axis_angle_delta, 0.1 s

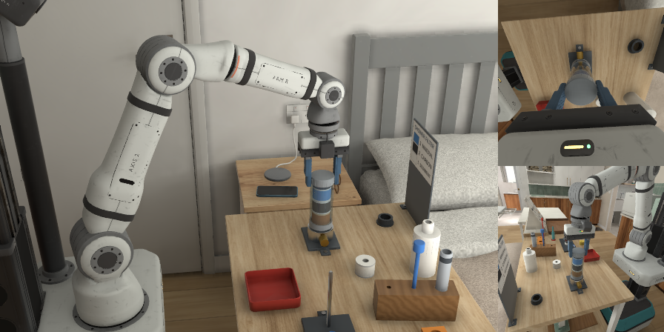R 572 132 949, 0 0 -100, 100 -5 0, 55. Camera 211 -1063 1612, 14 88 -45, 99 -17 -3

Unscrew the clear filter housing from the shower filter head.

position: 0.0 0.0 0.0; rotation: -0.01 -0.01 1.00 28.5; gripper: 4.5
